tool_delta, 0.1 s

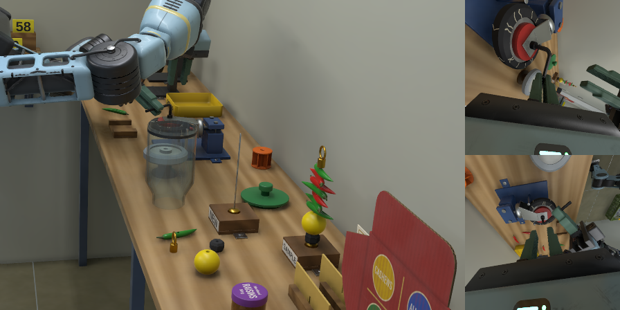R -95 449 1766, -12 93 34, -93 1 -36, 20. L -140 524 1763, 74 50 -45, 42 -87 -27, 5. Base. Camera 643, 3 33 94, 100 -8 0

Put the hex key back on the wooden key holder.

R500500500 L500499500500498501495 B500500500
